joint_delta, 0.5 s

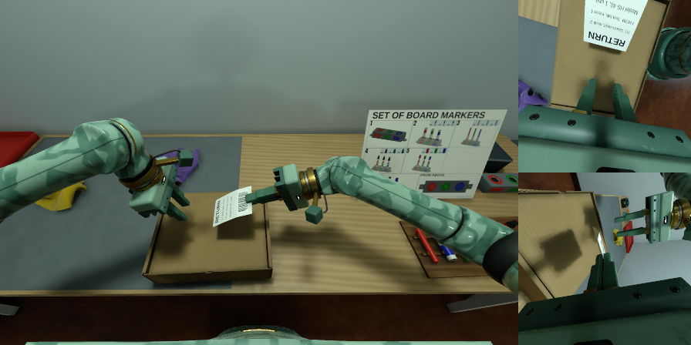R joints 46 38 -62 110 113 -49 -129, 391 18 217, -4 93 -38, -1 38 93, 0. L joints 58 54 -60 126 111 -105 11, 374 179 201, 1 -26 -97, -100 -4 0, 28. Torso joints 372. Base. Head 0 50. Camera 131 1 624, 64 0 -77, 0 -100 0

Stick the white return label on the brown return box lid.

R499501501500502500498499 L501499499500500499502500 B500528500
